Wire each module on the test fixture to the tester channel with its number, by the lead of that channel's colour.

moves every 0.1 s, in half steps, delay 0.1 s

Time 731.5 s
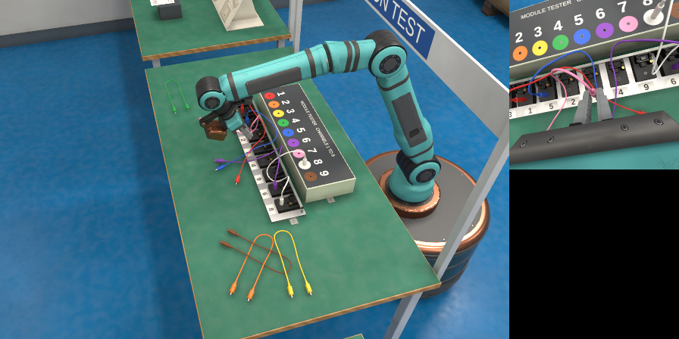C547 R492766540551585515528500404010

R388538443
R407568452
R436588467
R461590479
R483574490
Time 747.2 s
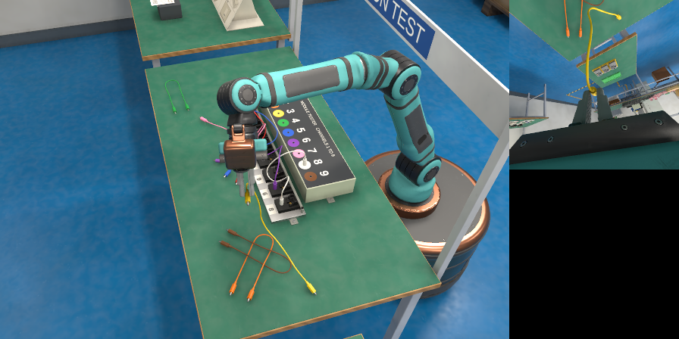C547 R492710427508575434599490500011

R384470652521524492500
R389486660521524492500
R393496665523526493500
R397504669523526493500
R401510671522526494500
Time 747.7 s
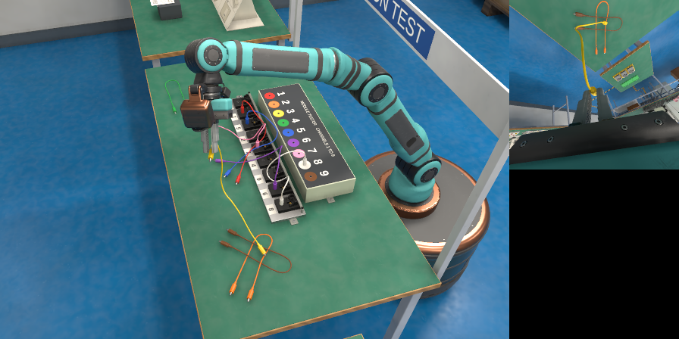C547 R469703457503583444597485482011

R404514673522526494500
R409518676522526494500
R417524679525526494500
R427532682526526492500
R438540684526526492500
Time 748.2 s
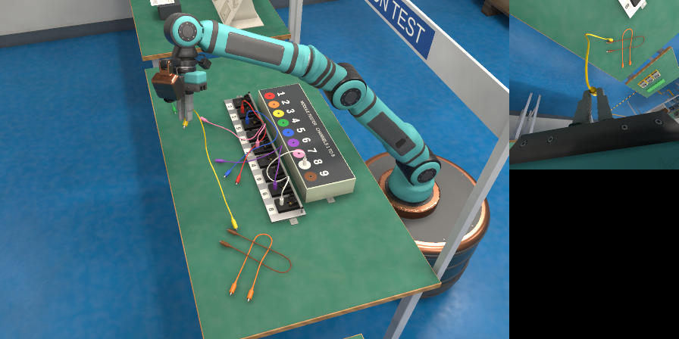C547 R450706491497590457591485462011

R450550687527526490500
R466560687528526489500
R482568687529526487500
R501578682531524483500
R520586679532524482500
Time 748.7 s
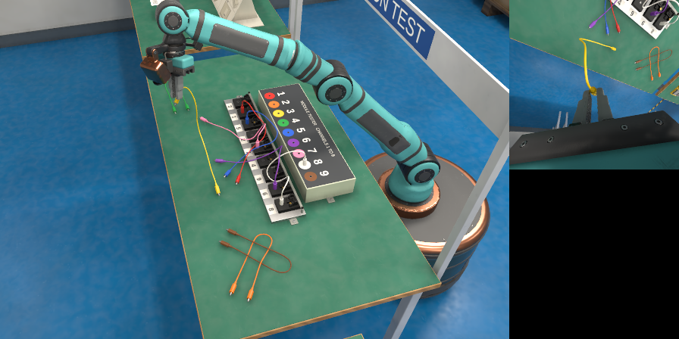C547 R440716528498597475581487444011

R536590675534524478500
R549592673537524477500
R561586671538524476500
R573582671539522474500
R582576667539522470500
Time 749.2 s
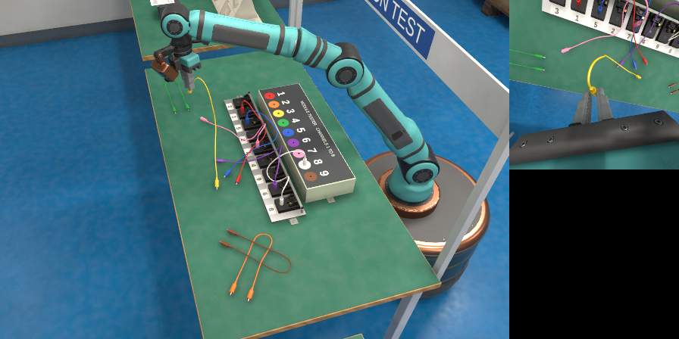C547 R446733563510599496568490428011

R592576662540522468500
R596588648540522463500
R597598630540522461500
R585602604535518460500
R571594577529514463500
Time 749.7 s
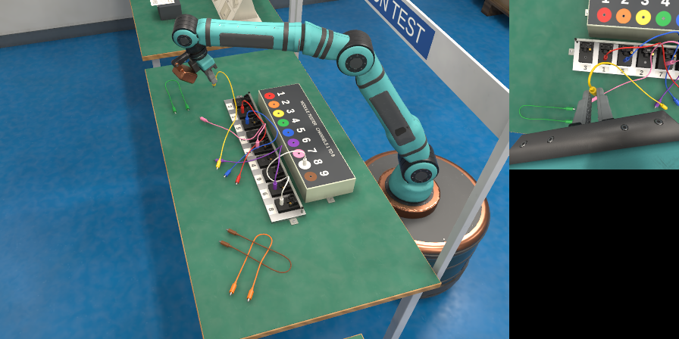C547 R463750594533593518554497416011

R552570549518510473500
R535548528510506483500
R522528513506502490500
R515516506504502493500
R510510503
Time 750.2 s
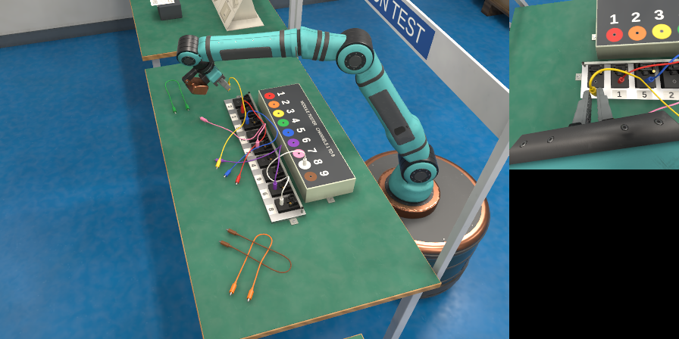C547 R472764605550582527548500412011

hold
hold
hold
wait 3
R503496495
hold
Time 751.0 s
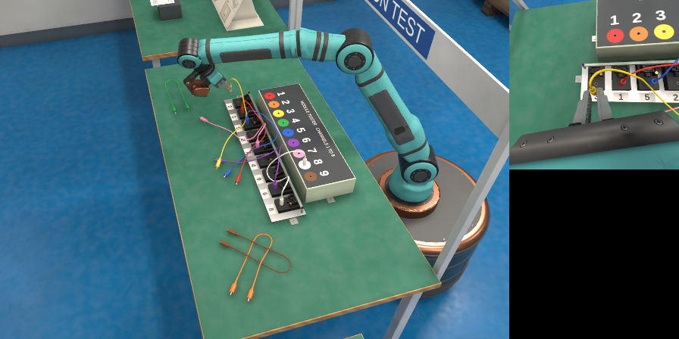C547 R473765606552581527547500412011

R503498495
R502498497
hold
hold
R497486498501498503500
R491470499501498505500
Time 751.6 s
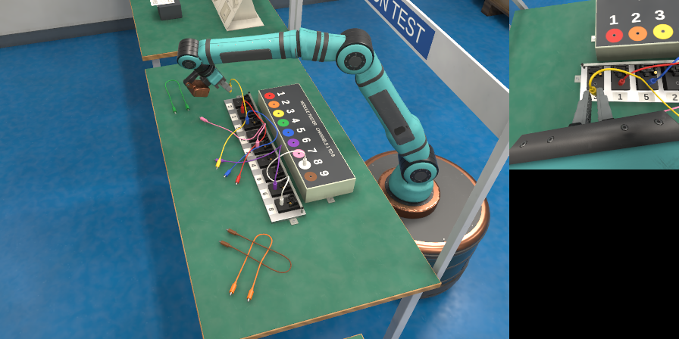C547 R473765605552581527547500412011

R479442499504498514500
R468418502504496521500
R460396502504494525500
R454386503504494528500
R457392502504494525500
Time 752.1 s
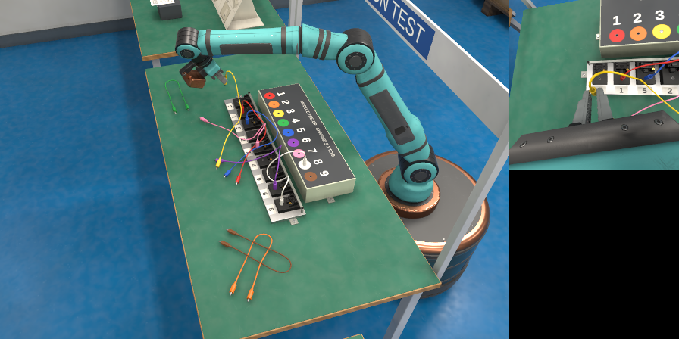C547 R469754606543585530549506413011

R461406503504496521500
R474430501504496516500
R483452501503498511500
R491472499
hold
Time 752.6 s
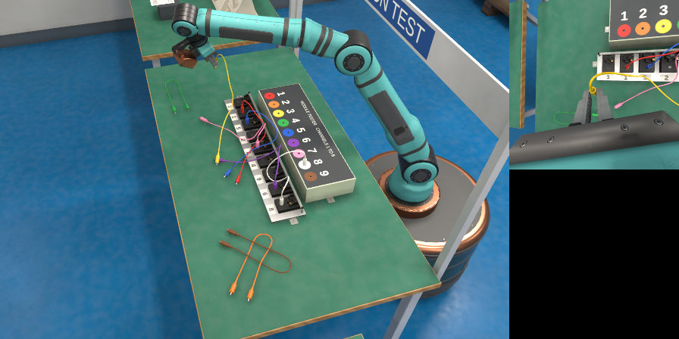C547 R461737606530590533550514415011

hold
hold
hold
hold
hold
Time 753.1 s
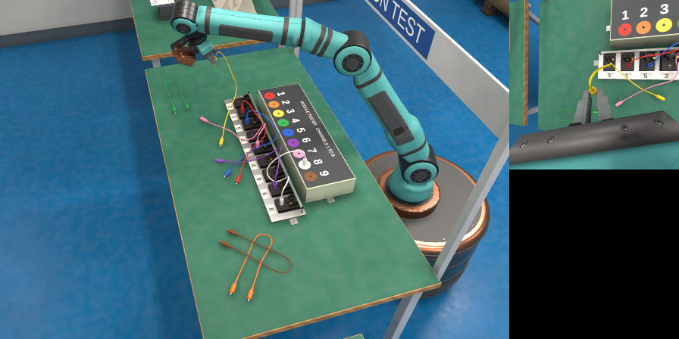C547 R460736606529590533550515415011

hold
hold
R508508498501500498500
R515524498499502495500
R527552497498502487500
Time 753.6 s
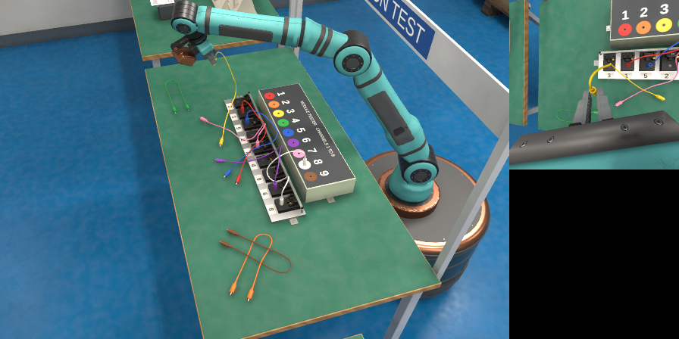C547 R460736606529590533550515415011

R537578496497504482500
R547598495496504475500
R552608494496506472500
R550600495496506475500
R543586495496504479500
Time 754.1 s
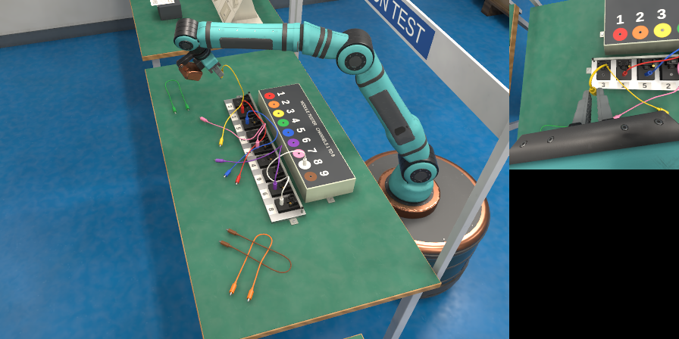C547 R467752606541586530549507413011

R531560495498504485500
R521536496
R514520496
R508510498499500497500
hold
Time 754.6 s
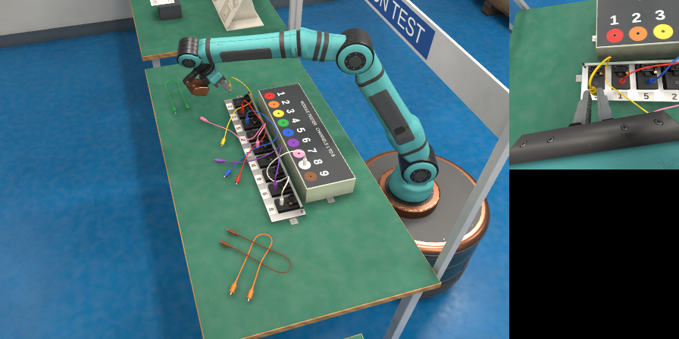C547 R473765605551581528547501412011

hold
hold
hold
hold
R523498509
R542500520
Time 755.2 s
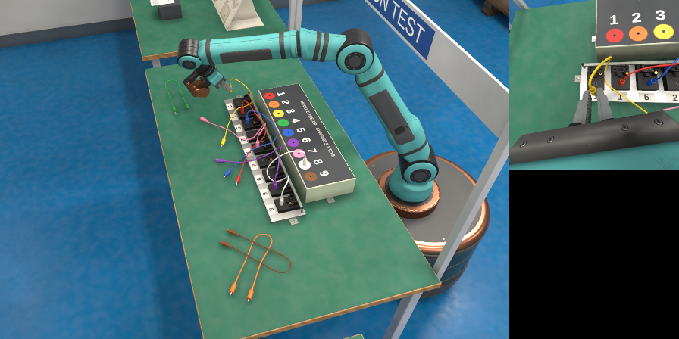C547 R473765605552581528548500412011

R548510524
R542522520
R526544511
R515558506
R506558501
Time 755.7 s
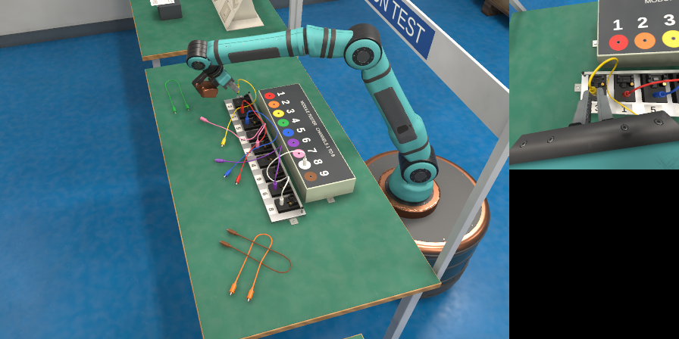C547 R481770609552581528548500412011

R503550499
R503536499
R504528498
R499520497
R498518496
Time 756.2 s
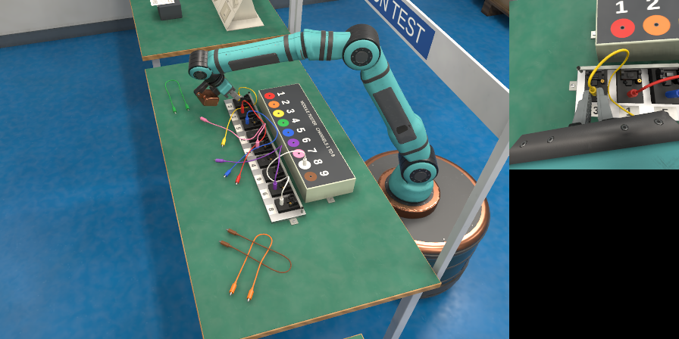C547 R481779609552581528548500412011

R498520496
R499524497
R501522498
R501518498
hold
